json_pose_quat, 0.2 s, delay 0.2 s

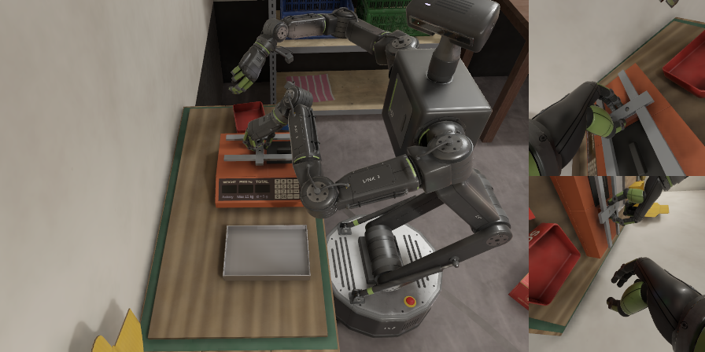R 572 -267 190, 76 -6 -65, 5 100 -3, 29, tips 15 25 124, 24 69 125, 6 69 125, -10 40 66, -21 39 60. L 494 -49 113, 5 0 -100, -100 3 -5, 19, tips 15 -30 124, 24 -64 125, 6 -64 125, -10 -40 60, -21 -40 54. Base. Camera 476 880 1012, 1 -66 -75, -100 2 -3
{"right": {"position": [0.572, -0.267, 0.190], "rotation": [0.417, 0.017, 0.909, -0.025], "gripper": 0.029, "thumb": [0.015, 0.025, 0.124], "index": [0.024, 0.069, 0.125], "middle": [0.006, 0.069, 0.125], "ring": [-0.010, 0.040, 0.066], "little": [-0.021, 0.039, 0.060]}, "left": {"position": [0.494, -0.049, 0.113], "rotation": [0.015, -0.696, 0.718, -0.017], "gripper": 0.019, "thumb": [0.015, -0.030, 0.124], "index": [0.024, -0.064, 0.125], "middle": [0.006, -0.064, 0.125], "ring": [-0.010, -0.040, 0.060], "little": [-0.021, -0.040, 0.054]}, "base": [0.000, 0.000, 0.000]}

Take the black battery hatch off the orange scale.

{"right": {"position": [0.554, -0.242, 0.184], "rotation": [0.374, 0.015, 0.927, -0.026], "thumb": [0.015, 0.024, 0.124], "ring": [-0.010, 0.041, 0.066], "little": [-0.021, 0.039, 0.059]}, "left": {"position": [0.495, -0.045, 0.129], "rotation": [0.018, -0.694, 0.720, -0.018], "gripper": 0.004, "thumb": [0.017, -0.050, 0.117], "index": [0.022, -0.056, 0.122], "middle": [0.006, -0.055, 0.121], "ring": [-0.010, -0.041, 0.057], "little": [-0.021, -0.041, 0.052]}}
